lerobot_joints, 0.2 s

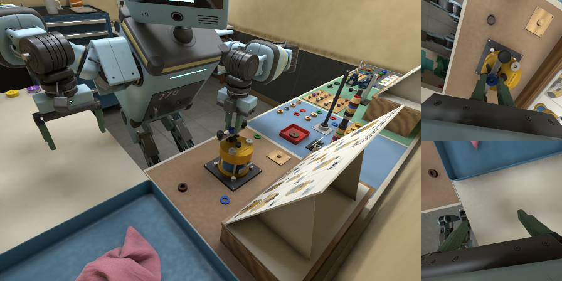R joints 68 128 -22 131 125 -82 20, 295 -439 210, 0 0 -100, 0 -100 0, 110. L joints 134 7 -83 91 -80 98 6, 467 -37 166, 0 0 -100, 98 18 0, 23. Torso joints 290. Base. Camera 862 -513 577, -57 55 -61, 66 75 6
{"right_j1.pos": 67.9, "right_j2.pos": 128.1, "right_j3.pos": -22.1, "right_j4.pos": 130.9, "right_j5.pos": 124.6, "right_j6.pos": -82.1, "right_j7.pos": 20.0, "right_grip.pos": 100, "left_j1.pos": 134.3, "left_j2.pos": 6.9, "left_j3.pos": -82.8, "left_j4.pos": 90.7, "left_j5.pos": -80.0, "left_j6.pos": 98.3, "left_j7.pos": 5.7, "left_grip.pos": 21, "t1.pos": 289.5, "forward.pos": 0.0, "left.pos": 0.0, "turn_left.pos": 0.0}

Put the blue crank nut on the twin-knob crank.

{"right_j1.pos": 68.0, "right_j2.pos": 128.2, "right_j3.pos": -22.1, "right_j4.pos": 130.8, "right_j5.pos": 124.7, "right_j6.pos": -82.1, "right_j7.pos": 20.0, "right_grip.pos": 100, "left_j1.pos": 133.2, "left_j2.pos": 6.7, "left_j3.pos": -81.7, "left_j4.pos": 90.5, "left_j5.pos": -80.7, "left_j6.pos": 99.5, "left_j7.pos": -21.6, "left_grip.pos": 12, "t1.pos": 288.9, "forward.pos": 0.0, "left.pos": 0.2, "turn_left.pos": 0.0}
